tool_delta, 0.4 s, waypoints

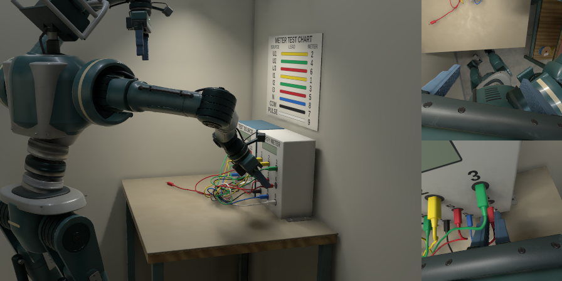R 176 412 1458, 63 76 18, 26 1 -96, 11. L -210 13 1498, 5 99 -14, 1 -14 -99, 110. Base. Camera 520, 0 19 98, 100 -1 0

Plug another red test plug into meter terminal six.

R517501515500500500489 L500500500 B500500500
